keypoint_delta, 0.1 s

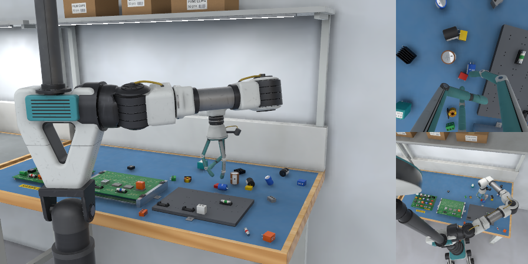R 73 545 1461, 4 100 -5, -68 -1 -73, 58, tips 0 53 154, 23 13 200, -23 13 199. Base. Camera 599, -1 25 97, 100 2 0

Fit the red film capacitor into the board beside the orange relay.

R522501481479502503456495548t500500500i500500500m500500500 B500500500
